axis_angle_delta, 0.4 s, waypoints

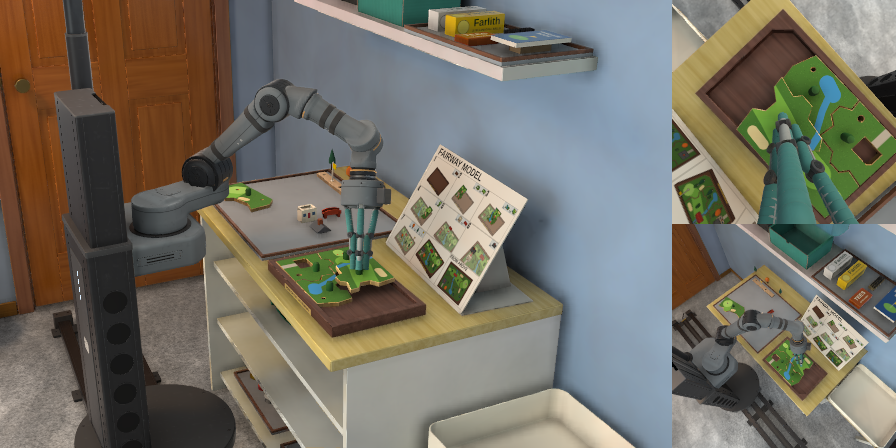R 427 -370 74, -22 -34 -91, -97 7 21, 18. Base. Camera -490 -1992 975, 43 81 -39, 89 -47 0

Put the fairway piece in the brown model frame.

position: 0.1 0.2 -0.7; rotation: -0.19 0.10 0.98 2.4; gripper: 1.2
